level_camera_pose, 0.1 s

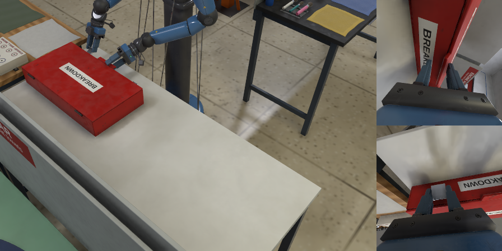R -468 1219 1710, -29 90 -32, 74 0 -67, 34. L -353 1217 1570, -81 38 -44, -27 -92 -30, 39. Base. Camera 1305, 2 72 69, 100 -3 0
R383805677471590468574500433034 L412804643419538456473408470039 B500500500

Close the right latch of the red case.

R382803676471590468574500432031 L412805642419538456473409470038
